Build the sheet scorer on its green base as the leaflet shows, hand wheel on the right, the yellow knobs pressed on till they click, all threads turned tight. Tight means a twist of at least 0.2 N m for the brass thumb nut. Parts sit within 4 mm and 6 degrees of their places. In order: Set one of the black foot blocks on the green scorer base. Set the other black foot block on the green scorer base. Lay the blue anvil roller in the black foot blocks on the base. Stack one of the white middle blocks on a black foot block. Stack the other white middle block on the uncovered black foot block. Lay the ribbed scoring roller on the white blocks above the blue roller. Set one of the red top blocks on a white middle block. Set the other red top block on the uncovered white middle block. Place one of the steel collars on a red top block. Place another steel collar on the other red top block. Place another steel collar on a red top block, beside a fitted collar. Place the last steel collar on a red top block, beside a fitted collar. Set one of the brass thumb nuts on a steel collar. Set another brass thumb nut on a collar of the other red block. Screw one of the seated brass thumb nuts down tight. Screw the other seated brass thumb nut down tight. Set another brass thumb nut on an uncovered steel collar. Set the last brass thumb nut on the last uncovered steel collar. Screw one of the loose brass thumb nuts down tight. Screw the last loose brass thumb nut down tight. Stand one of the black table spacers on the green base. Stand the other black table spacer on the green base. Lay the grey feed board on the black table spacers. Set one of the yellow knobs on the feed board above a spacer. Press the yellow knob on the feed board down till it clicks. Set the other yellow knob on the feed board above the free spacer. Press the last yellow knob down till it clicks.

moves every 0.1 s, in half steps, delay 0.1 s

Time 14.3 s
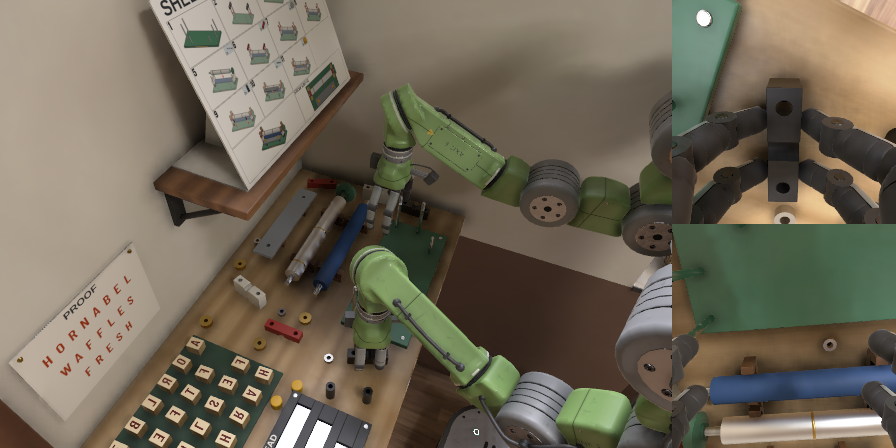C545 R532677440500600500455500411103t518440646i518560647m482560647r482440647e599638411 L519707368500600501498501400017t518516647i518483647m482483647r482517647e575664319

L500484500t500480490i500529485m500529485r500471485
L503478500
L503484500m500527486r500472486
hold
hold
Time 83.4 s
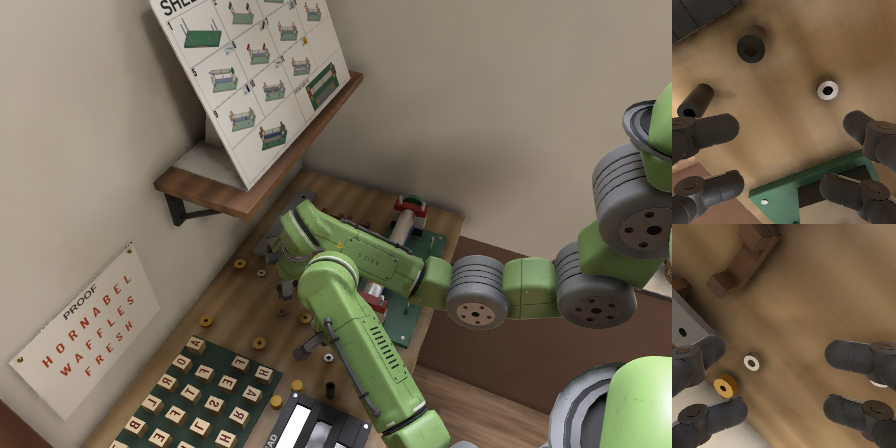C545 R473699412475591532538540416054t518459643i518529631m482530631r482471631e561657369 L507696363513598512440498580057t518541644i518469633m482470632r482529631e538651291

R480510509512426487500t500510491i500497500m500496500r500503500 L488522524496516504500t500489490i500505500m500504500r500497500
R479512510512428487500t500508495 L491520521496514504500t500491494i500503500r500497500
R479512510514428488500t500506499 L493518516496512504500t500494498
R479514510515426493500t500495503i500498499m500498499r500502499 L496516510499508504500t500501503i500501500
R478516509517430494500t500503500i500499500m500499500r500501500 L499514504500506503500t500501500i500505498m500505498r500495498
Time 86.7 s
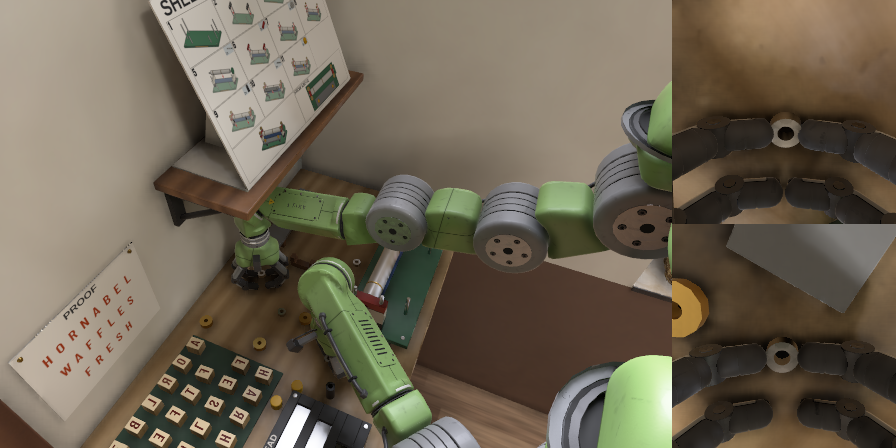C545 R461715417500600500599500512014t518484629i518514629m482514629r482487629e529630388 L504714370509599505454500589012t518514629i518486629m482492627r482509627e535655299

Rt500505499i500493498m500494499r500505499 L501494499i500509497m500502500r500498500
Rt500505498r500503500 L501484499
Rt500506498i500493498 L501478499
R503494497t500506498i500491497m500497500r500503500 L501484499
R503490497t500506498m500497499r500503499e501502499
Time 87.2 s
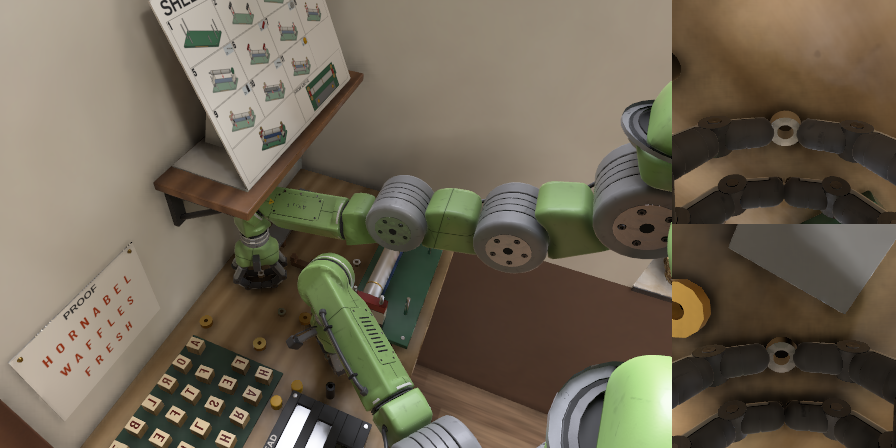C545 R460715417500600501599500513012t518485630i518513630m482507627r482493627e529630388 L504711370509599505454500589012t518514630i518486631m482494627r482507627e535654299

R504482498e503508500
R504478498e504508498
R503484497e501502501
R503492497
hold
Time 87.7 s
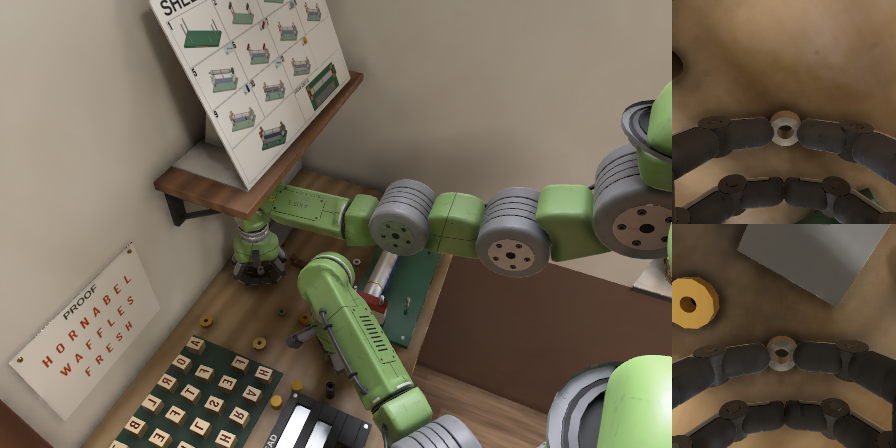C545 R460711417500600501599500513012t518485631i518513631m482506628r482493628e530632387 L504711370509599505454500589012t518514630i518486631m482494627r482507627e535654299

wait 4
Li500509495
hold
hold
R520498488503504506500e535548484
R538498478506508511500
R547498471507508513500
R554490472509510514500
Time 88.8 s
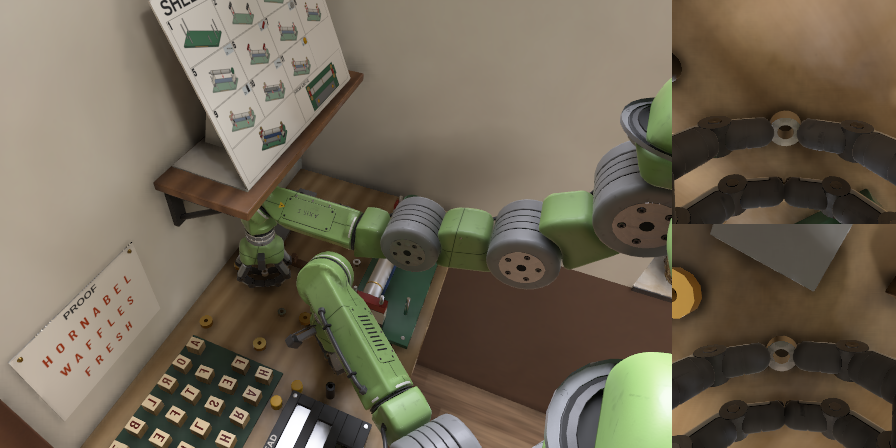C545 R464711415496600503599504510012t518485631i518513631m482506628r482493628e538641383 L504711370510599505454500589012t518514630i518486630m482494627r482507627e535654299

R573480473507516515500
R587470478506520514500 L504490498500502500500
R595460496503524508500i500490495 L516460501500508500500
R595452516499526504500 L530430504501514499500
R590450533496528499500 L540414508503516497500
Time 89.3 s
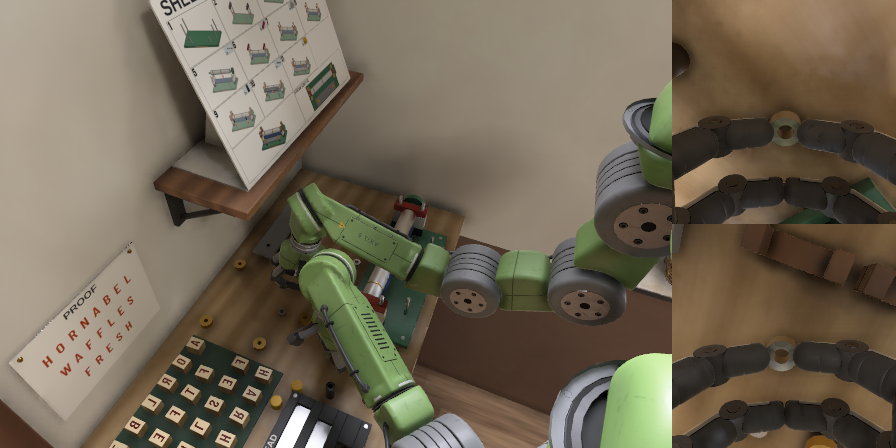C545 R484705411484598510598516494011t518485631i518513631m482506628r482493628e563657374 L505707370510599505457500590012t518514630i518486630m482494627r482507627e535652299

R585450545494528494500 L547412514503516497500
R582454553493526493500 L553418526500518497500
R583458557493526493500 L562430537499520499500
R585462559493526493500 L568450551497524500500
R585466559494526494500 L566472555497524503500
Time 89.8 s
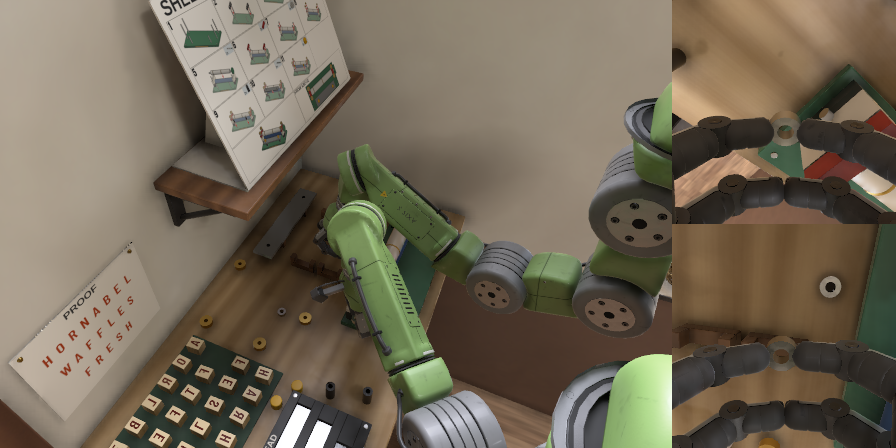C545 R507692424489599509594513469011t518485631i518513631m482506628r482493628e573654376 L519685377512599504472499596012t518514630i518486630m482494627r482507627e537642304

R588470559496526496500 L552494544499520504500
R590472556496526496500 L535506527500514503500
R592476552496524496500 L517506511501506501500
R592478549497524497500
R593484544497526497500
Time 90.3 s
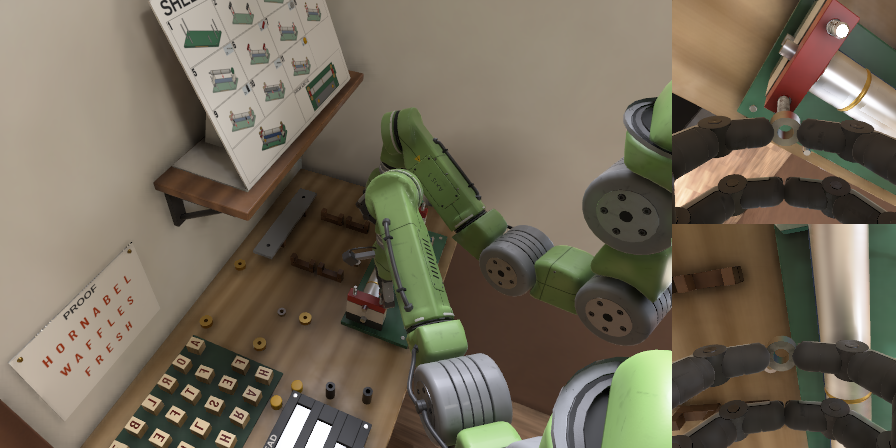C545 R530685441493600505584509447011t518485631i518513631m482506628r482493628e580649380 L530683388509600500488501599012t518514630i518486630m482494627r482507627e540638314

R587490542496524496500
R571500532494518494500
R550504520496512493500
R523502508
R506498500
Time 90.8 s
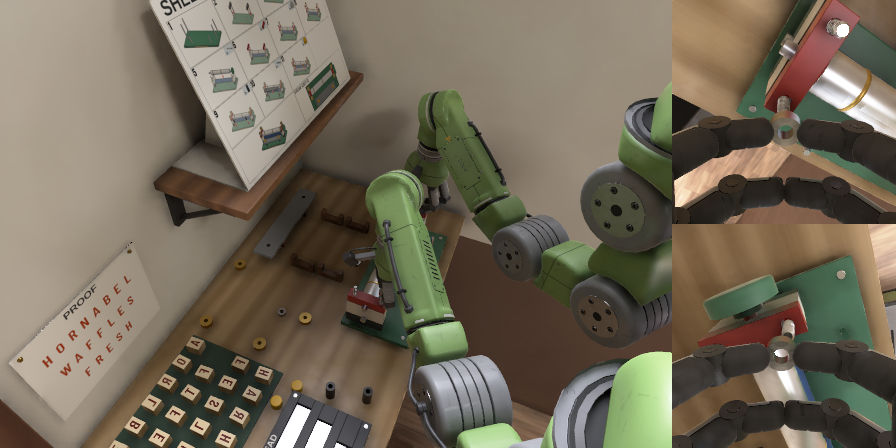C545 R551684451497600502573503432011t518485631i518513631m482506628r482493628e585646384 L530683388510600501488500599012t518514630i518486630m482494627r482507627e540639313

hold
L500498497t500495498i500510494
hold
hold
R499498499
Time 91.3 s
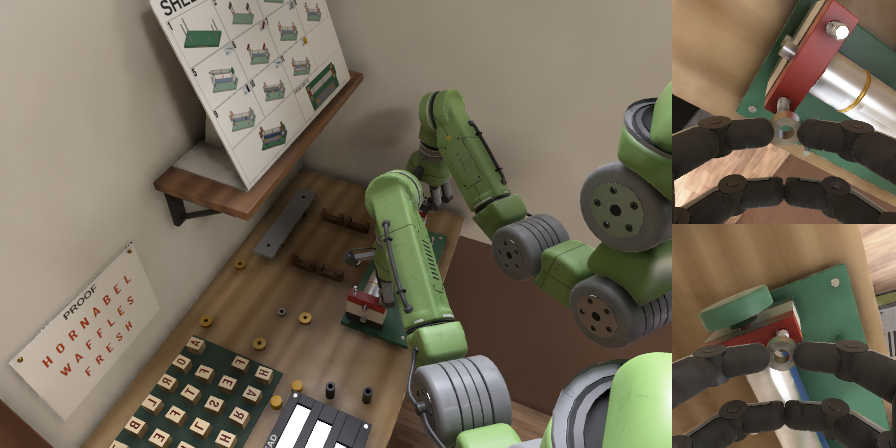C545 R552684451498600502573503432011t518485631i518513631m482506628r482493628e585646384 L530683387510600501488500599012t518514631i518487630m482494627r482507627e540639313

hold
Re500490503
hold
hold
R501502496499500501500 L500500494503500500500
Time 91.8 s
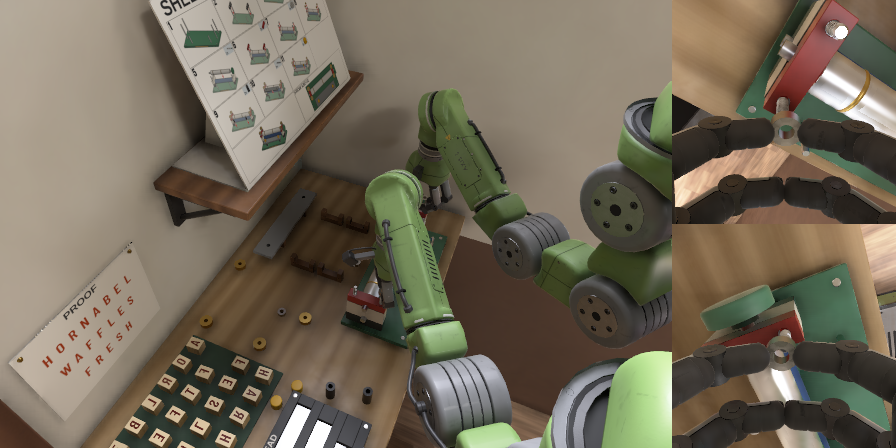C545 R551684452498600502573503432011t518485631i518513631m482506628r482493628e585645384 L530683388510600501488500599012t518515631i518487630m482494627r482507627e540639313

R500506494 L500504492504500501500
R500506494 L500504494
R500506497 L500504497
R501506499 L500504497
R501506499 L501506499
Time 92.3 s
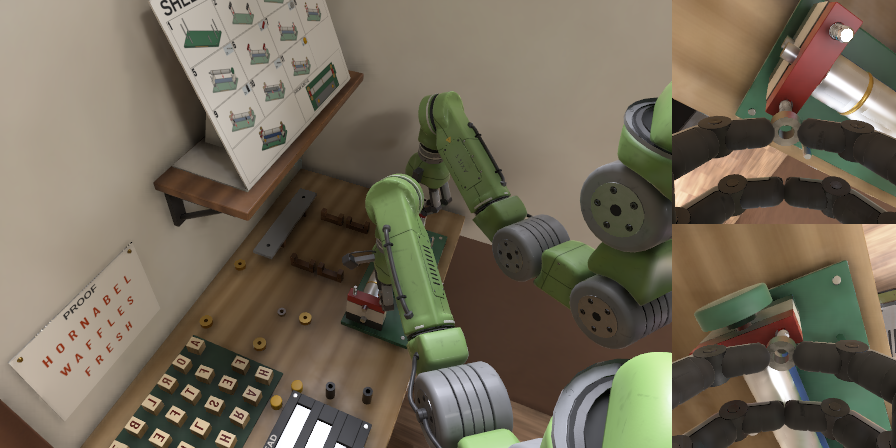C545 R551685451498600501573502432011t518485631i518513631m482506628r482493628e585646384 L530684387509600503488498599012t518515631i518487630m482494627r482507627e540640312

L501506499
L501506496
hold
hold
hold
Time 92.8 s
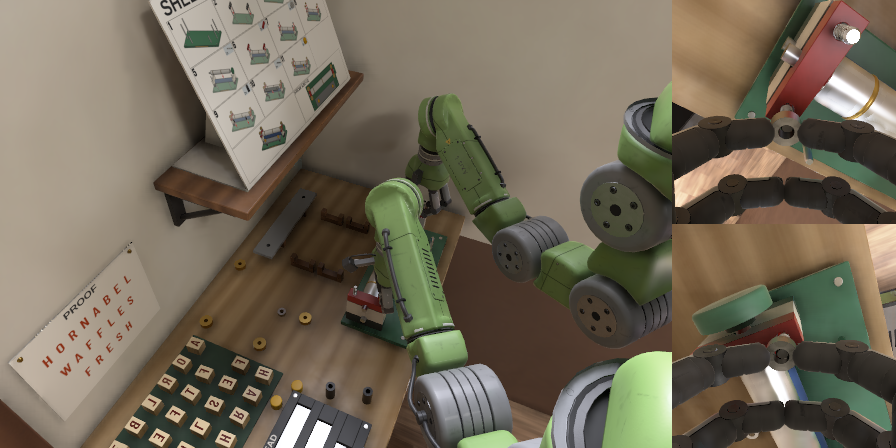C545 R551686451498600501573502432011t518485631i518513631m482506628r482493628e585647384 L530686387509600503488498599012t518515631i518487630m482494627r482507627e541641312

R500514497 L500516497
R500528497t500504498i500492496m500498499r500502499 L500528497t500496498i500507497
R500522497t500501500i500497499m500499500r500501500 L501522499t500498499i500502499m500501500r500499500
Rt500499500i500501500m500501500r500499500 L501508499t500501500i500499500m500499500r500501500
R501500496t500499500 Li500499500m500498500r500502500
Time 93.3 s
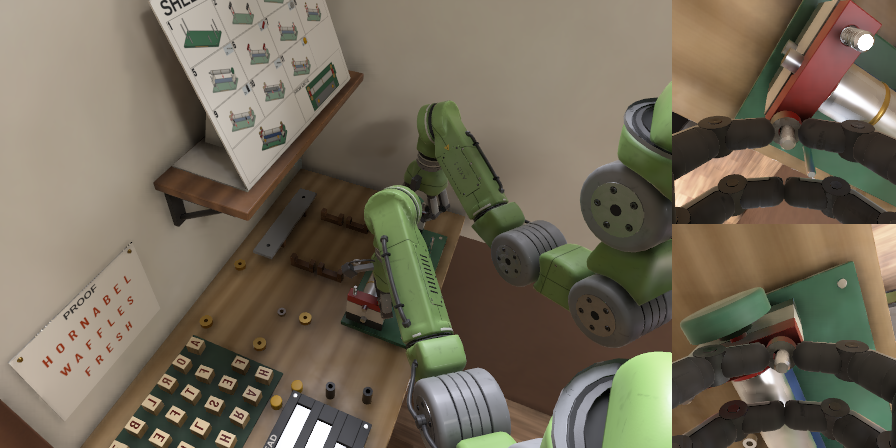C545 R551691451498600501573502432012t518485631i518513631m482506628r482493628e585649384 L530690387509600503488499599012t518515631i518487630m482493627r482507627e541643311

Rt500498500i500502500m500502500r500498500 Lt500502500i500498500m500497500r500503500
Rt500498500i500502500m500503500r500497500 Lt500503500i500498500m500497500r500503500
Rt500494499i500506499m500508500r500492500 Lt500506500i500494500m500492501r500507501
Rt500494499i500507499m500512501r500489501 Li500494500m500489502r500510502
Rt500497499m500511502r500490502
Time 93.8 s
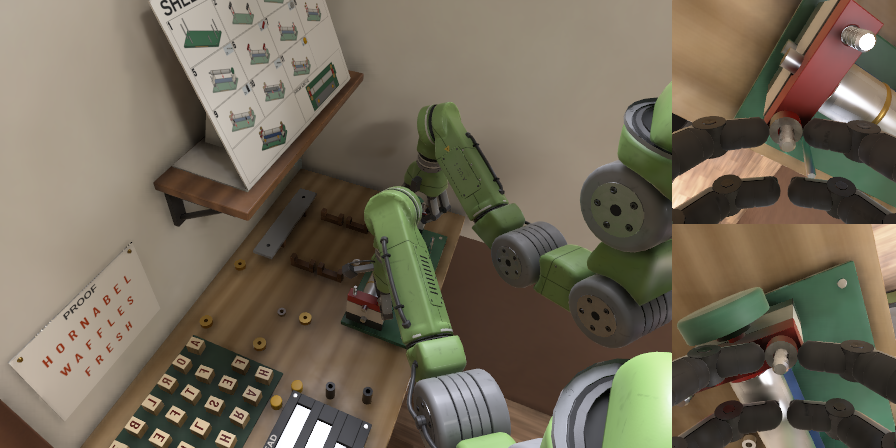C545 R551691451498600501573502432019t518481631i518516631m482510628r482490628e585649384 L530690387509600503488498599019t518519631i518483631m482490628r482511628e541644311

Ri500503500r500493502 Lm500493502r500507502
Rm500504502r500496502
R500496497t500502500i500498500m500500501r500500501 L500498497
R497476497499506501500 L497476497500496500500t500499500
R491452495500516503500 L491452497499490501500t500500499i500499500m500498501r500501501
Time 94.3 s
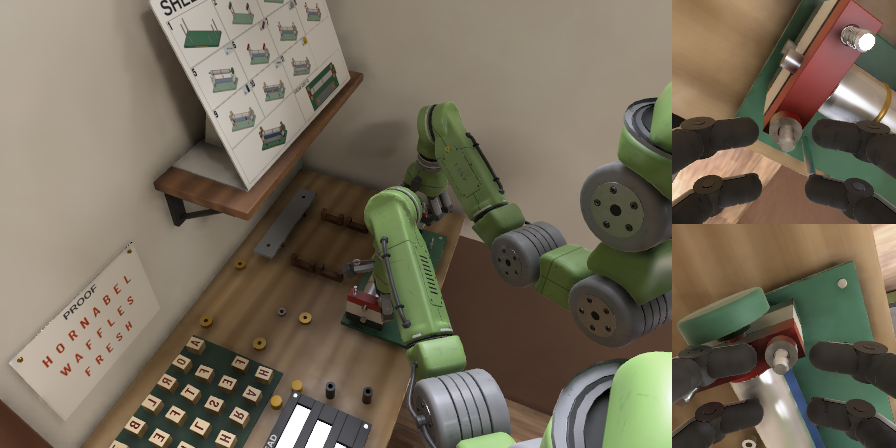C545 R551691451498600501573502432027t518479630i518521630m482521630r482479630e585649384 L530690387509600503488498599028t518522631i518478631m482479630r482521630e541644311

R470456482501538501500 L465452497497472506500t500501500i500498500m500497501r500502501
R444478469499564499500 L431468495497448511500t500502500r500502500
R430498466497576500500 L411488498499434513500r500502500
R427510466497580500500 L405504501502432510500m500499500
R430520472497580500500 L407514505504432510500
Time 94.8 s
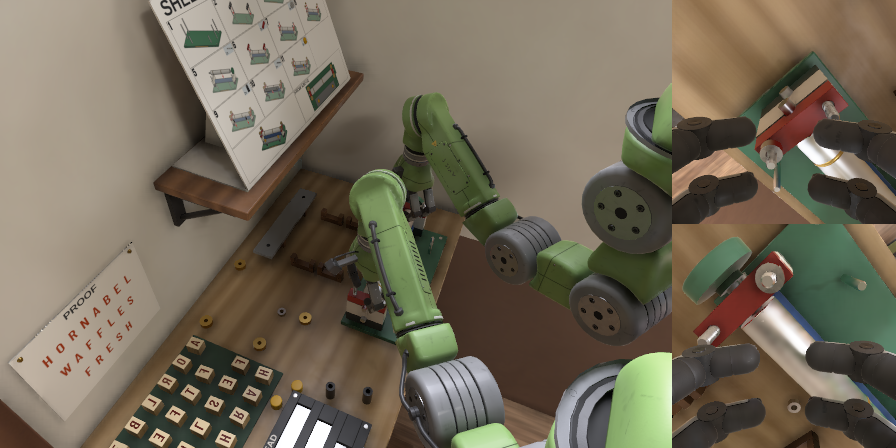C545 R541683446498600502537502407024t518480630i518520630m482520630r482481630e581648384 L516681386502600503454498589031t518523631i518477631m482477631r482523631e537640313

R434528473497580500500 L414522509506432511500
R439536475497580500500 L420530512507432510500
R440542476499580501500 L424538516512430508500
R443550476499580501500 L428546523513430507500
R446554476497578500500 L434552528513432507500
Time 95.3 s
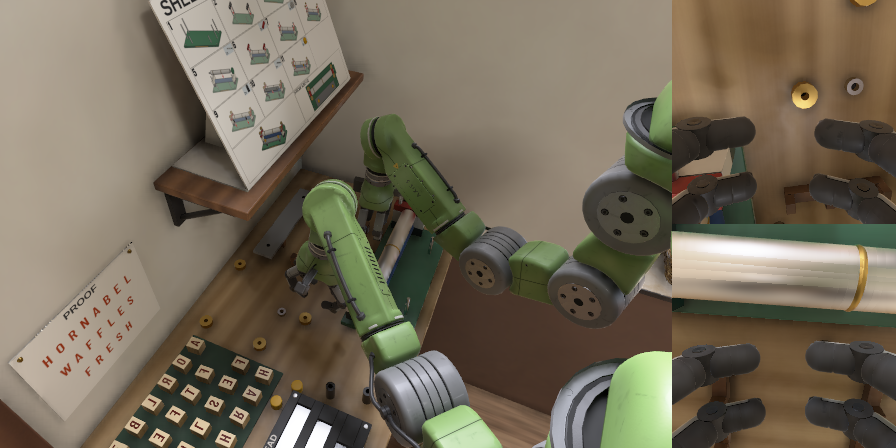C545 R522693439499600501462500407024t518480630i518520630m482520630r482481630e572657386 L492689389491599506410489541031t518524631i518476631m482476631r482523631e529646317

R458550480499566499500 L441556533514434508500
R473540485500550500500 L448556534514436508500
R488524489500530503500 L464548526516446507500
L481536517514460505500
Re503474497 L492520509510478504500
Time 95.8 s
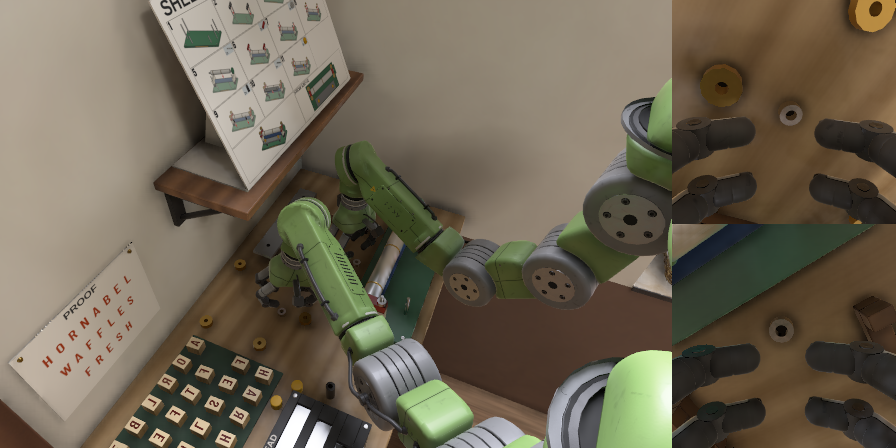C545 R512705434500600500420500440024t518480630i518520630m482520630r482481630e567665385 L476704398481598508403482481031t518524631i518476631m482476631r482523631e523649324

Re501472499
L501500499501498501500
L503500497500500500500
hold
R500514500501500499500 L499508499497500494500
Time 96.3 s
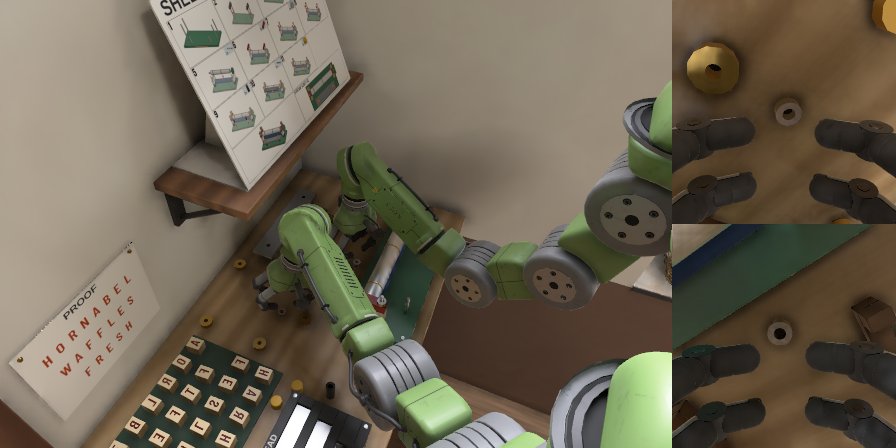C545 R512705434499600500420499440024t518480630i518520630m482520630r482481630e568665385 L474706399478597510406482470031t518524631i518476631m482476631r482523631e523650324

R501532501 L494518500493500487500
R501540501 L493524502491500480500
R503538500t500501500i500499500m500499500r500501500 L493526502490500479500
R501526499500500500500t500504500i500495500m500495500r500505500 L493522502492502482500
R500512497 L496514499495500485500t500497500i500502500m500502500r500498500
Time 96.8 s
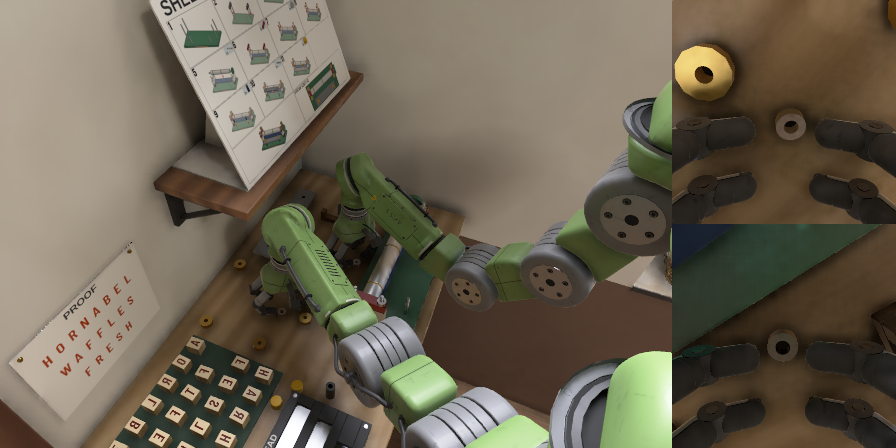C545 R512713435500600500420500440023t518480630i518520630m482520630r482481630e568667384 L473712400491600503405492471031t518524631i518476631m482476631r482523631e517642330

R501502496t500504500m500495500r500505500 L497508497496500490500t500492500i500507500m500508500r500493500
Rt500503500i500495500m500495500r500505500 L500504497497500494500t500491500i500509500m500509500r500491500
Lt500499499i500503499m500503499r500497499
Rt500499499i500498499m500499499r500501499 Lt500498498i500506497m500505497r500495497
Rt500501498i500495497m500497497r500503497 L500502494t500496497i500507496m500507496r500493496
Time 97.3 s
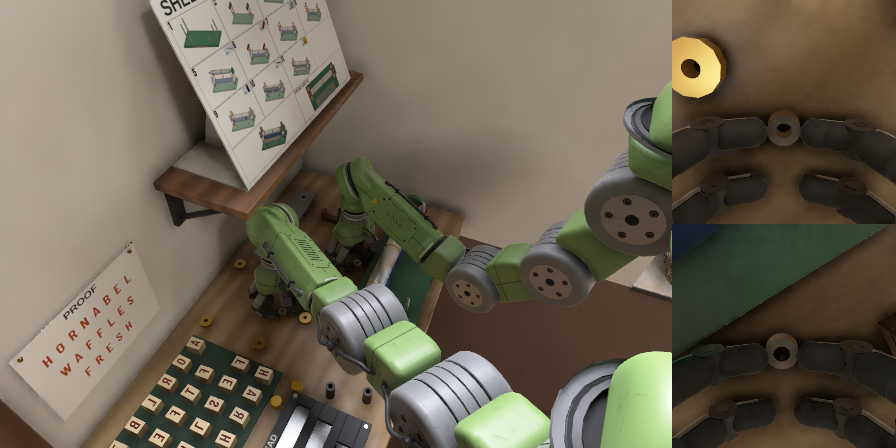C545 R512715435500600500420500440014t518484630i518515631m482513630r482488630e569667384 L473714400499600499404499471017t518516631i518483631m482483630r482517631e512634336

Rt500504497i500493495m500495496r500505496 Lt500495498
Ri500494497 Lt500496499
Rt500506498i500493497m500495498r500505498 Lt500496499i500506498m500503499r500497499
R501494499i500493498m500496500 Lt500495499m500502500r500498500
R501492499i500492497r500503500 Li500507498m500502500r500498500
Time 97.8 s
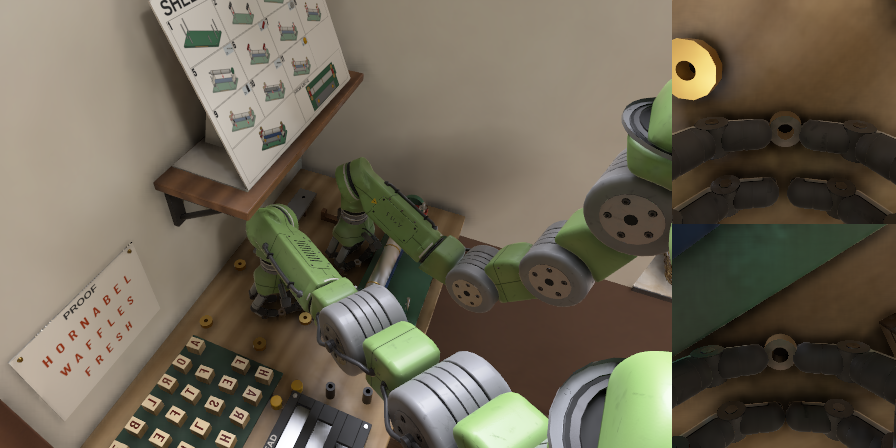C545 R512715435500600500420500440012t518485629i518513629m482508627r482493626e569667384 L472715400499600499404499471013t518515629i518486629m482490627r482510627e512634335

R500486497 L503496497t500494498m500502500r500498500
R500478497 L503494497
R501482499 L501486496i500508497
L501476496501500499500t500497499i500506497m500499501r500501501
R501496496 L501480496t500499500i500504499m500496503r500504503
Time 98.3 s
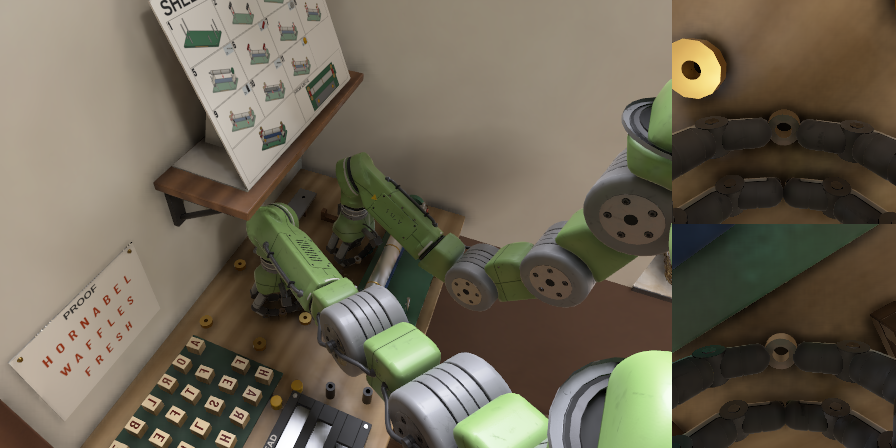C545 R512711435500600500420500440012t518485630i518513630m482507628r482494627e568667385 L472714400499600499404499471013t518514630i518485630m482492627r482508627e512635335

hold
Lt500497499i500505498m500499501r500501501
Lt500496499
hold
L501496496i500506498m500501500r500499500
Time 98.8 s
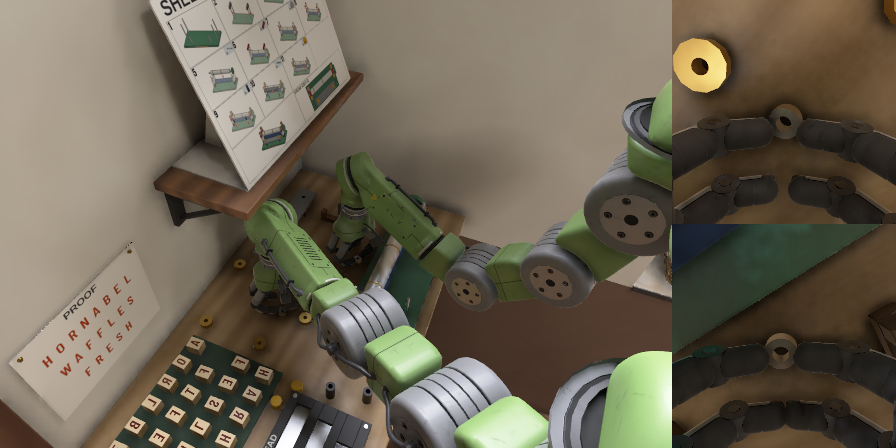C545 R512711435500600500420500440012t518485630i518513630m482507628r482494627e568667385 L472712400500600500404500471012t518514631i518486630m482490629r482510629e512635335

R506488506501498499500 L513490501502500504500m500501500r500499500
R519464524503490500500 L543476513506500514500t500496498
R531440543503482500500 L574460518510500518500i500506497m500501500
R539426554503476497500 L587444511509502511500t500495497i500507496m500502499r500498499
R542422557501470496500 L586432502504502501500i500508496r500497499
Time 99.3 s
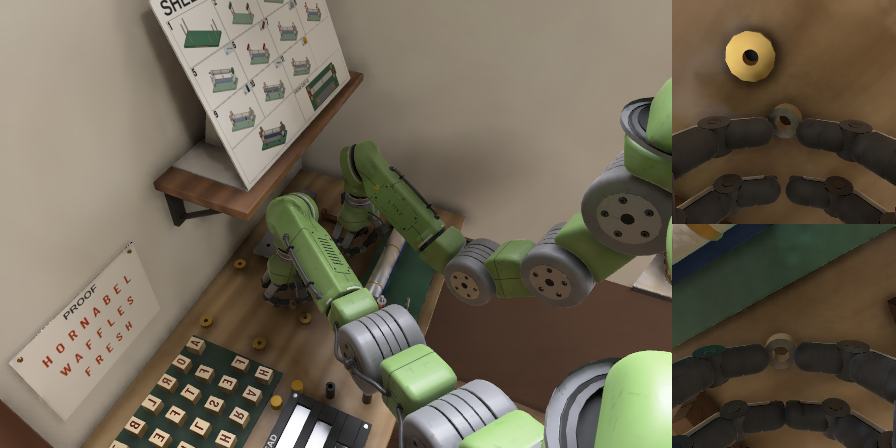C545 R516704440500600501424501435012t518485630i518513630m482507628r482494627e568664387 L480707403492600504404493471012t518514631i518486631m482491629r482509629e520642331

R541422556500466494500 L576424493497502489500t500494496i500509495m500503498r500497498
R545428554501464496500 L570422484492502482500i500510494r500497498
R556442551501464499500 L570428476491502480500m500503499
R563460544500468500500 L567442470492500482500
R557482530500474503500 L556466470498498490500
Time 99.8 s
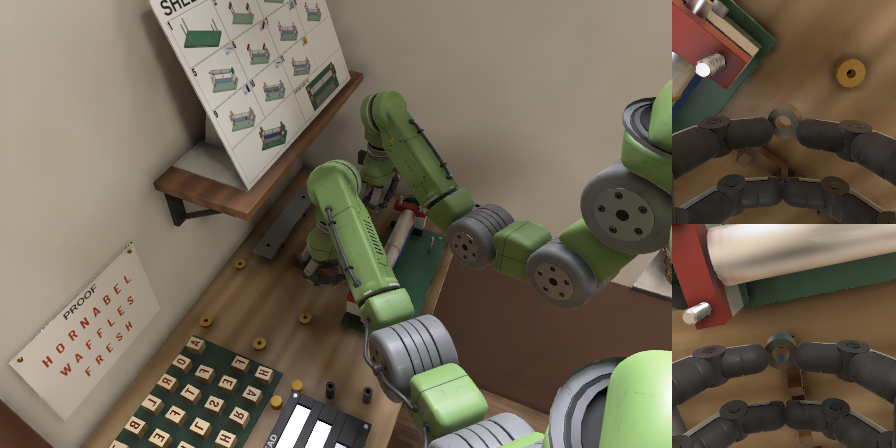C545 R528685457502600502448503415012t518485630i518513630m482507628r482494627e569651397 L502687402500600503404501473011t518514631i518486631m482493627r482507627e528641329

R540498516500482503500 L539488476501498496500
R517500505 L518498487
R503500500500498500500
hold
L500498497
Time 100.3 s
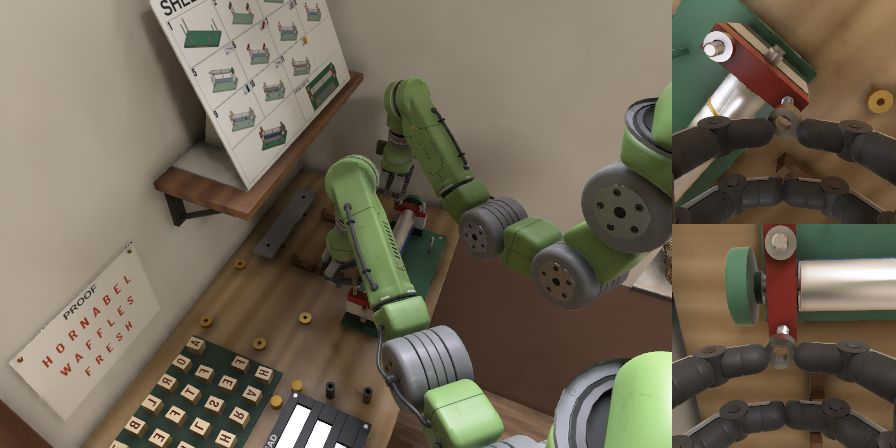C545 R537684462500600502461502408012t518485630i518513630m482507628r482494627e573649399 L510683398505600503404505472011t518514631i518486631m482494627r482507627e531641325

hold
hold
hold
R501496496 L501498496
R501496496
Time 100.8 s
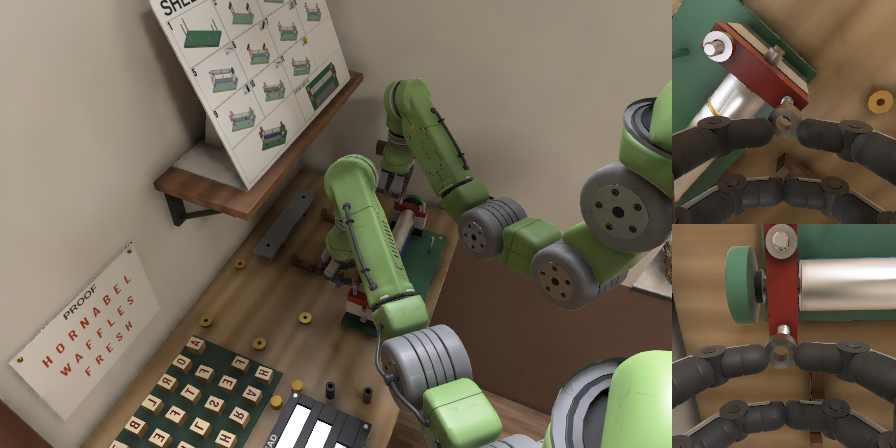C545 R537684462500600502461502408012t518485630i518513630m482507628r482494627e573649399 L511683398505600503404505472011t518514631i518486631m482494627r482507627e531641325

hold
hold
R501502496 L503498497500508494500
R500508497501500501500 L506498497498518490500
R500508497 L504496498498524487500
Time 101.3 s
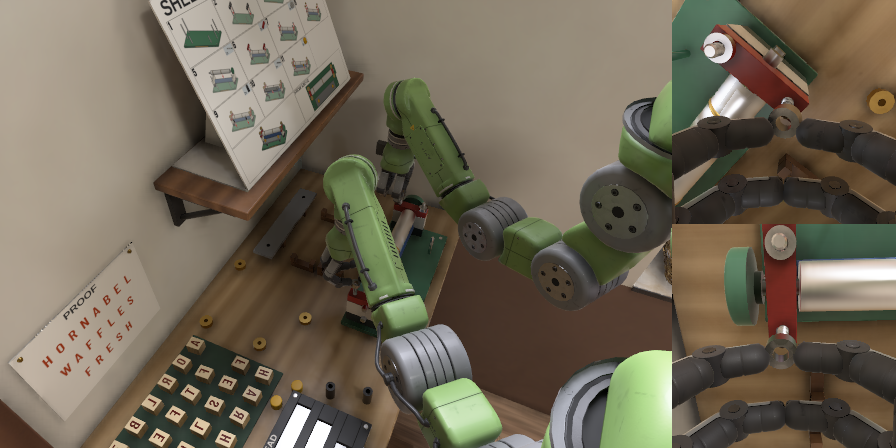C545 R537684462500600502461502408012t518485630i518513630m482507628r482494627e574650399 L511683397507600502404507474011t518514631i518486631m482494627r482507627e531641325

R500506497e501500499 L504494498500528483500e492490509
R500506497e500498500 L506494497500528483500
R500504497e500502500 L506494497501526484500
R503502497 L504498498501522487500
L503504497501514490500
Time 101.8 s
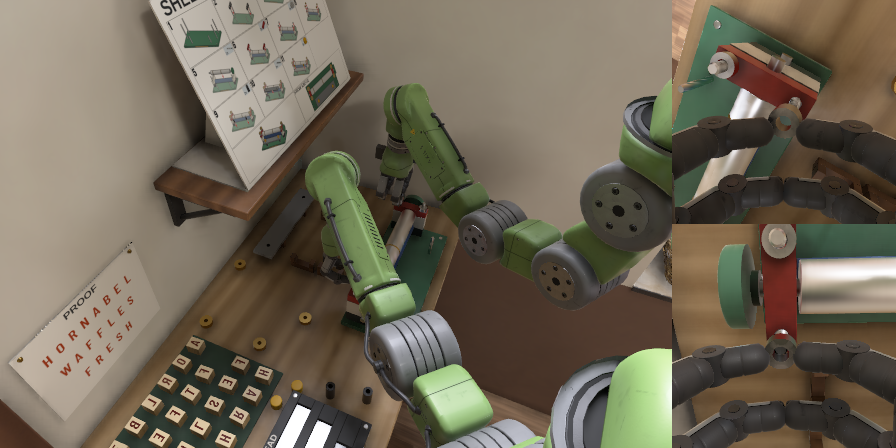C545 R537687462500600502461502408012t518485630i518513630m482507628r482494627e574651398 L512682398521598498402521498011t518514631i518486631m482494627r482507627e527637328

L501504496501506496500
R500496497 L501500496
hold
hold
R500514497e500504500 L500502497499500499500
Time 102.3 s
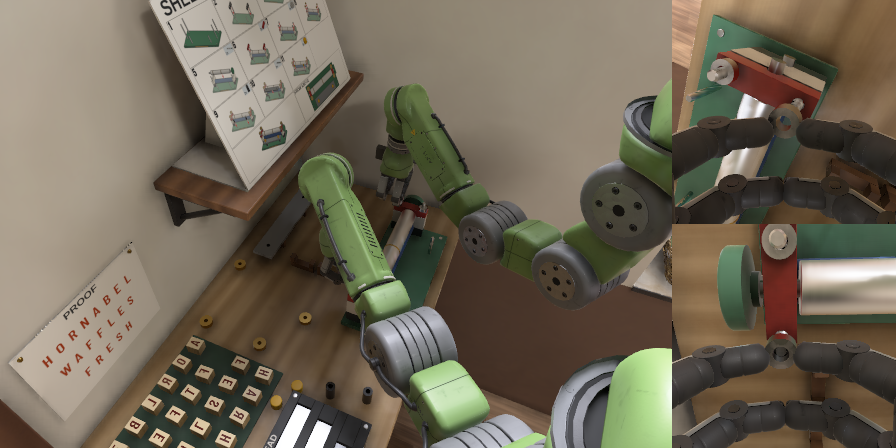C545 R537687462500600502461502408012t518485630i518513630m482507628r482494627e574651398 L513683398525597497403525505011t518514631i518486631m482494627r482507627e526636329

R500526497t500504498i500493497e501508496 L499506499497502497500
R500520497t500501500i500498500m500499500r500501500e501508499 L499508499
R501506499t500499500i500501500m500501500r500499500e500504500 L500506497e497500500
R503500497t500499500i500501500 L500506494e497500500
Rt500498500i500502500m500502500r500498500 L501506496e497502500
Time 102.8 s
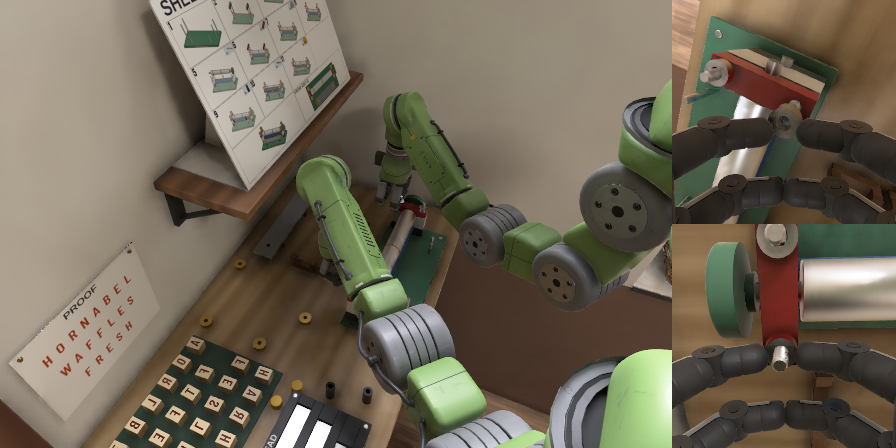C545 R537691462500600502461502408013t518484630i518514631m482507628r482493628e574652397 L512685398526596496404526506011t518514631i518486631m482494627r482507627e526636329

R501498496t500498500i500502500m500503500r500497500 L501504496e499504501
Rt500494500i500506500m500508501r500492501 Le497500503
Ri500506500m500511502r500489502
Rt500497500m500510502r500489502
Rm500507502
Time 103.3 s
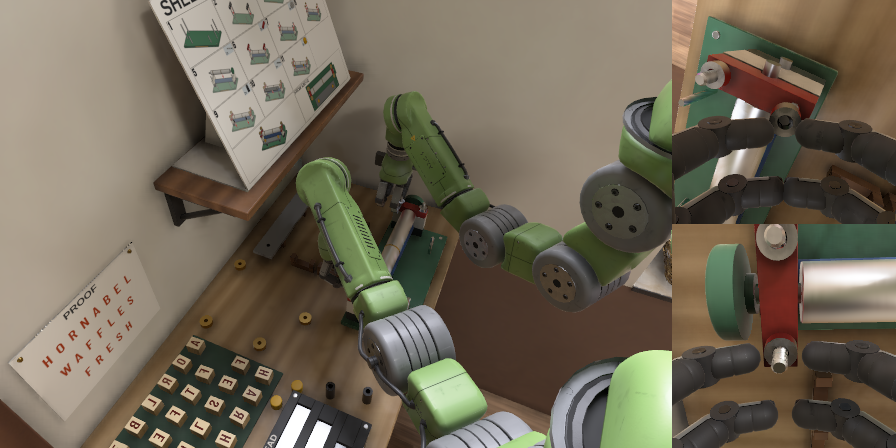C545 R537691462500600502461502408024t518479630i518519631m482514629r482486629e574653397 L512686398526596496404526506011t518513631i518487630m482494627r482507627e526636329

Rm500504501r500496501
hold
R500490497 L501490496
R500476497 L503476497
R501468496e500474503 L504472496497508503500e499492504
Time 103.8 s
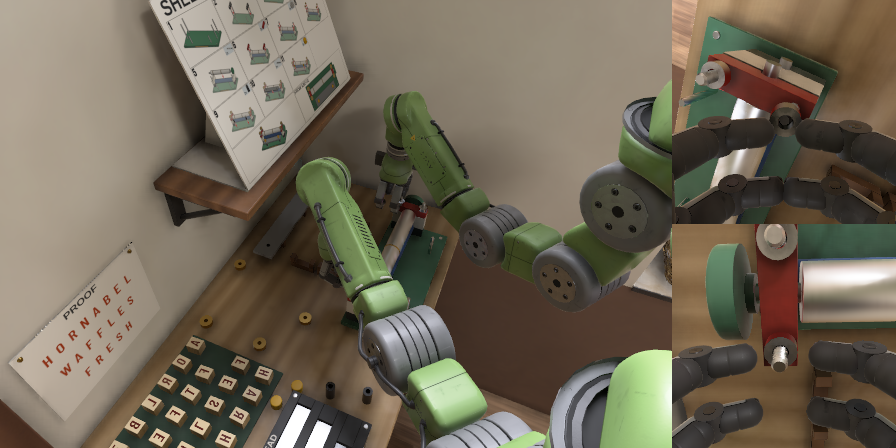C545 R537690462500600502461502408027t518478630i518521631m482521631r482479630e574652397 L512685398526597496404526505011t518513631i518487630m482494627r482507627e526636329

R501470496 L506478494493520510500
R503478497 L507488496489532514500
L508496497486540514500
L507500496485542513500
L506500497485542510500
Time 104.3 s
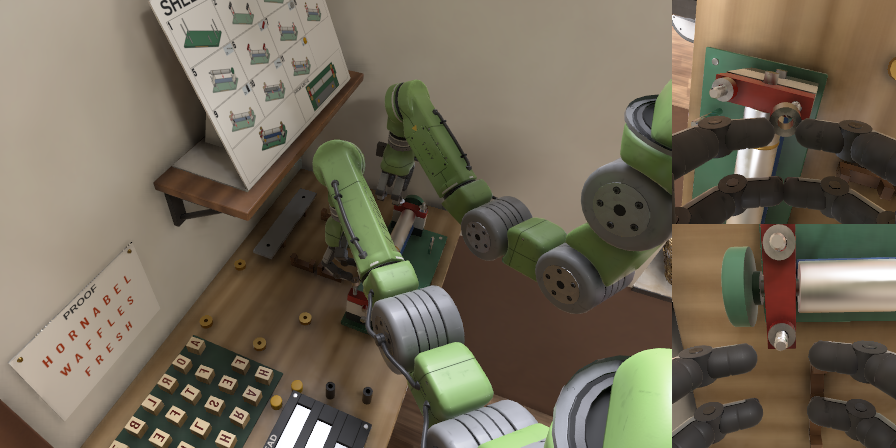C545 R537685462500600502461502408027t518478630i518521631m482521631r482479630e574648397 L514681397515597484405519525011t518513631i518487630m482494627r482507627e528629334

L506498497483542509500
L507498496480540509500
R500496497 L508498494480538509500e519472535
L511498494479536508500e521482533
L510500493479530505500e516484532
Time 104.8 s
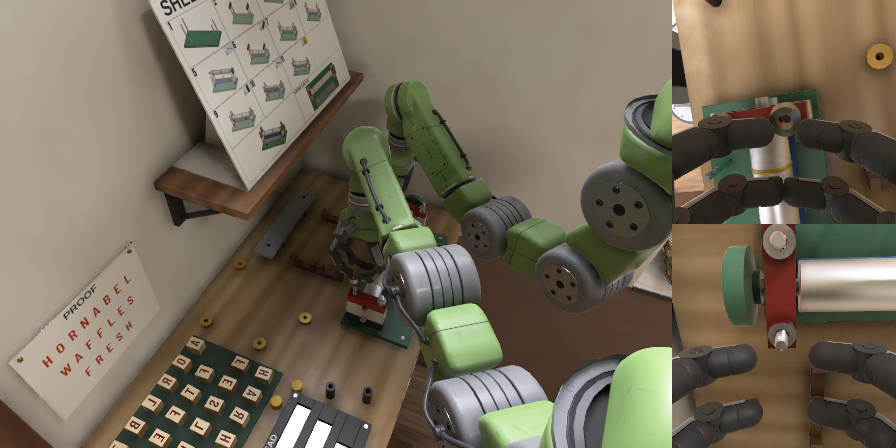C545 R537685462500600502461502408027t518478630i518521631m482521631r482479630e574648397 L514681396497593464420519556011t518513631i518487630m482494627r482507627e533619343

Re500494500 L507504493483520503500e512488528
L503506494489512503500
hold
hold
hold
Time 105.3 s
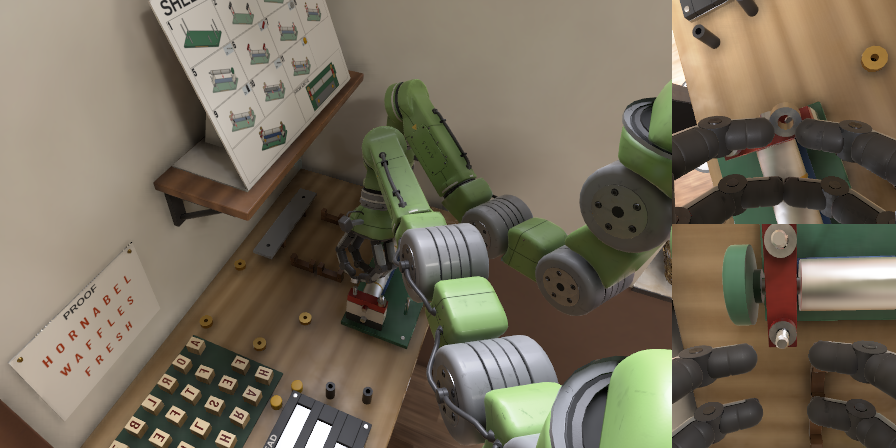C545 R537685462500600502461502408027t518478630i518521631m482521631r482479630e574647397 L515682395488587453430526566011t518513631i518487630m482494627r482507627e536616349

Rt500498502i500502502m500502502r500497502 L503498494
Rt500487511i500513511m500513511r500486511
Rt500472517i500532517m500532517r500467518
Rt500461515i500541515m500541515r500459515
Rt501461506i500536506m500537506r500464506
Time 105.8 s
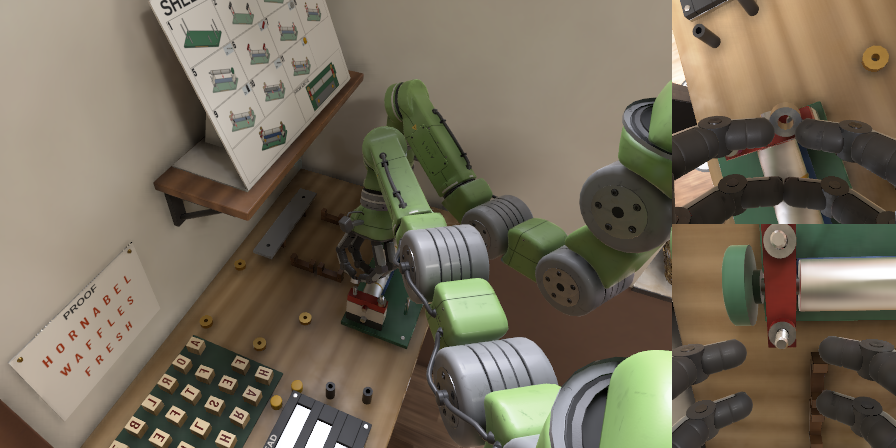C545 R537685462500600502461502408051t518466641i518534641m482533641r482466641e574647397 L516682395488588453430526566011t518513631i518487630m482494628r482507627e536616349

Rt501474499i500525499m500526499r500475499
Rt500487498r500487498
hold
Rm500502500
hold
